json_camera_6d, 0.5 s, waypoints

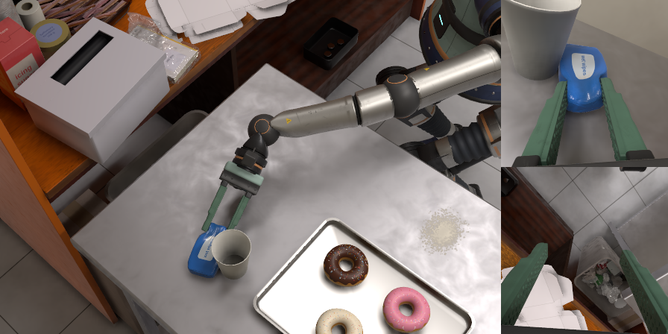R 248 -492 1533, 4 54 84, 6 84 -55, 80. L -69 129 1351, -42 90 -12, -90 -43 -8, 35. Camera 1225, -4 -54 -84
{"right": {"position": [0.248, -0.492, 1.533], "rotation": [0.997, -0.075, 0.001, 0.063, 0.835, -0.546], "gripper": 0.080}, "left": {"position": [-0.069, 0.129, 1.351], "rotation": [0.124, -0.069, -0.990, -0.897, -0.434, -0.083], "gripper": 0.035}}

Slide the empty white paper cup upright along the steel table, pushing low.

{"right": {"position": [0.248, -0.492, 1.533], "rotation": [0.997, -0.075, 0.002, 0.063, 0.835, -0.546], "gripper": 0.080}, "left": {"position": [-0.051, 0.114, 1.360], "rotation": [0.189, -0.091, -0.978, -0.931, -0.333, -0.149], "gripper": 0.034}}
